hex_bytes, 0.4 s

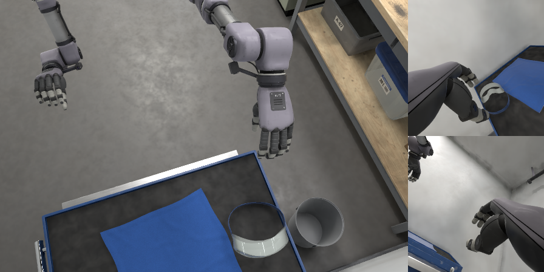R -433 941 527, 31 23 -92, 7 -97 -22, 38, tips 15 20 125, 23 73 125, 5 73 125, -13 74 122, -34 74 109. L 138 760 326, -7 96 -26, -15 25 96, 66, tips 15 -6 125, 24 -87 125, 5 -87 125, -14 -88 122, -36 -86 110. Base. Camera 1188, 1 91 40, 100 -1 0

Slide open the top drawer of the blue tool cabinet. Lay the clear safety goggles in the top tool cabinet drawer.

80276682480080080099C8008008008008008008008008008008008008008008007ED8278A38008008004E3800800800800800800800800800800800800800800800800800800
